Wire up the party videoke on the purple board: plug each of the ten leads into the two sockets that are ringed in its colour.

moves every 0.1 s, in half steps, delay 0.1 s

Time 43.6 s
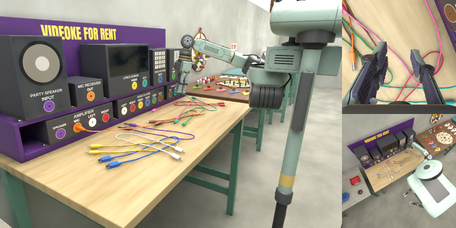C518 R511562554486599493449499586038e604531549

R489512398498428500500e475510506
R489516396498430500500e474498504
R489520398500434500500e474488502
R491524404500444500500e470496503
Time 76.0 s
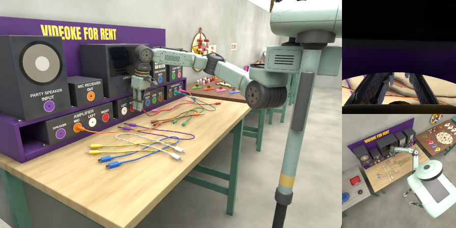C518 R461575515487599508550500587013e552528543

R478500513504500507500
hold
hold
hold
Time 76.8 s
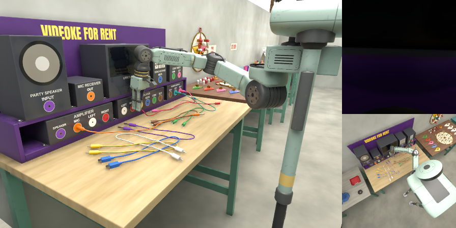C518 R460575516485599508550500587013e552528543

hold
hold
hold
hold
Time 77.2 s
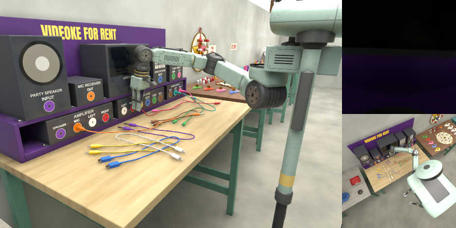C518 R460575516486599508550500587013e552528543

hold
hold
hold
hold
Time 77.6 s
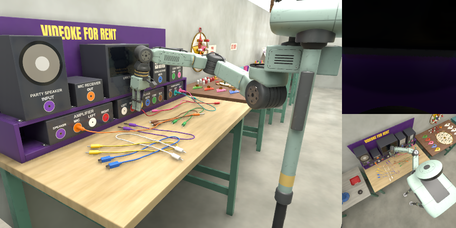C518 R460575516486599508550500587013e552528543

hold
R502498500500500500525
hold
hold
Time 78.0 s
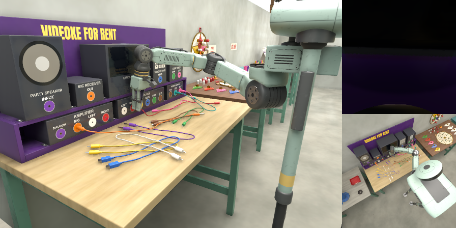C518 R460575516486599508550500587019e553528543

hold
hold
hold
hold
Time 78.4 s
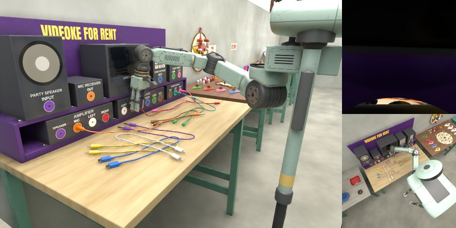C518 R460575516486599508550500587038e553528543

R509484496
R524460490
R540442503500494500500e532472505
R552436529500486498500e552474511
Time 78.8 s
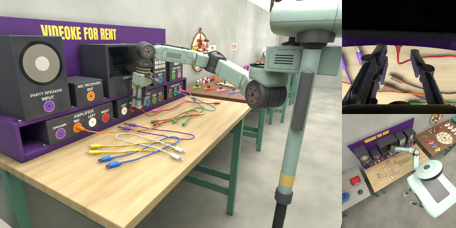C518 R465567515485599508548500588038e556525543

R562460548500480498500e566490518
R571494554500478498500e579512525
R563522543500484498500
R541534528500490498500
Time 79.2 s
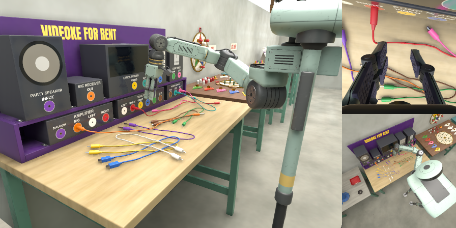C518 R479564525485599506536500593038e572526548

R520530514
R507514505
hold
hold
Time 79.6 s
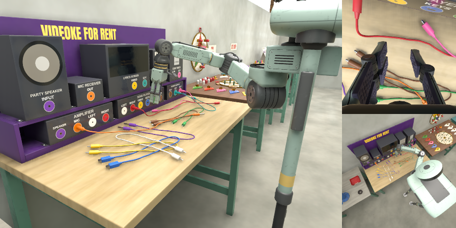C518 R481568527485599505534500594038e575528549

hold
B500502500
B498507500
B497515500
B495523500
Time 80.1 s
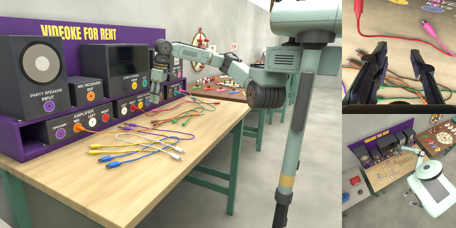C518 R481568525485599505534500594038e573528546

B494529500
B493533500
B492537500
B491539500
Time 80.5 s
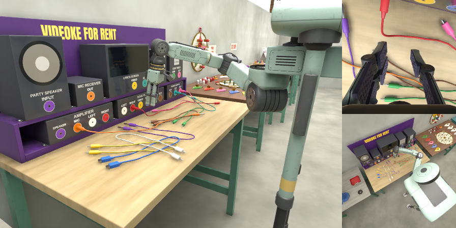C518 R477568514485599505534500594038e570528537

R500500500 B491540500
B492539500
B493537500
B493532500
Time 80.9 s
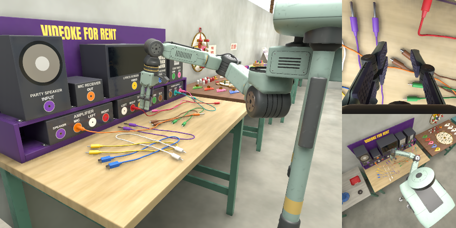C518 R471568496486599506534500594038e563528517

B494528499
B495521499
B497514500
B499506501
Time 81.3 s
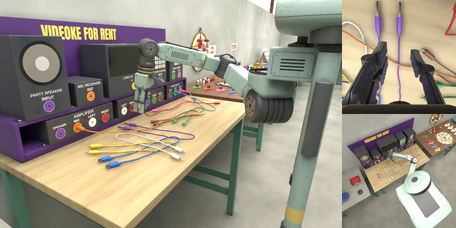C518 R468568486486599506534500594038e561528509

hold
hold
hold
hold
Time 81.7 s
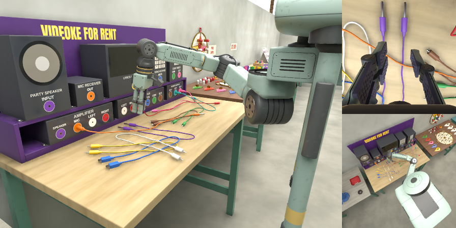C518 R467568485486599506534500594038e560528507

E499500
E486503
E459510
E429517
E410522
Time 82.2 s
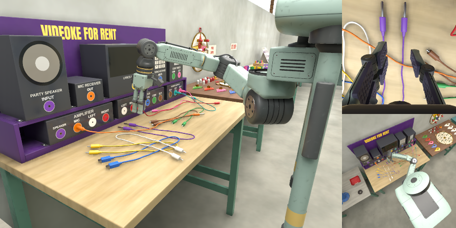C518 R467568485485599505534500594038e560528507

E411521
E435516
hold
hold
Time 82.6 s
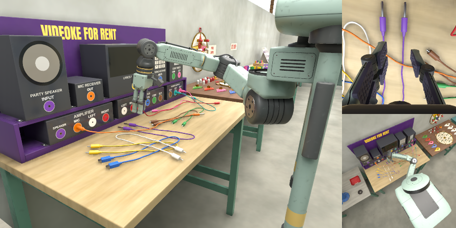C518 R467568485485599505534500594038e560528507

hold
hold
hold
hold
R479508515500502500500
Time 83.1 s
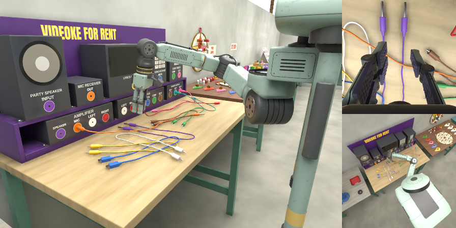C518 R467568485485599505534500594038e560528507

R459516528500504500500
R454518529500504500500
R462512526500504500500
R479506515
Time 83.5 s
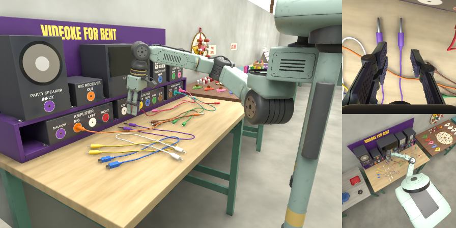C518 R460571490486599505536500593038e555530506

hold
hold
R500500500
R500504500501500502492
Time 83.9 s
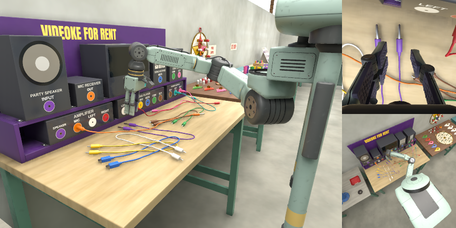C518 R458571491486599506537500593038e553531506

R507522497e514506504
R516544495e522518508
R516556495498500501500e520530509
R512558496e516530507
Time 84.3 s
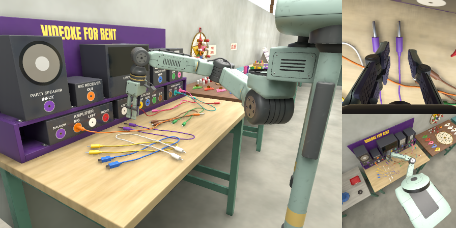C518 R460578490485599506537500593030e555532507

R507548497
R504532499500498500500
R500516500
hold
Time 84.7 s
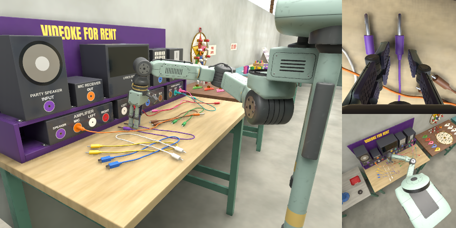C518 R461586490485599505536500593030e557538508

hold
R500502500500500500470
hold
hold
hold
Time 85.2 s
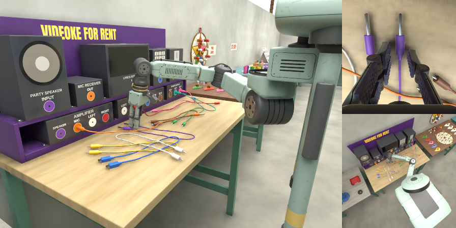C518 R461586489485599505536501593023e557538508

hold
hold
hold
hold
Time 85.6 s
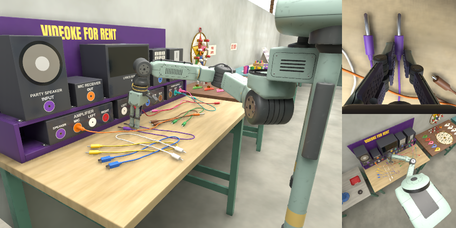C518 R461587490485599505536501593013e557538508

R500488500
R500466500
R500448500
R500444500e496468495
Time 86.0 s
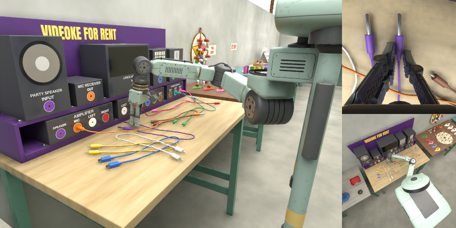C518 R461582490485599505536501593013e557536508

R500456500
R499476498
hold
hold
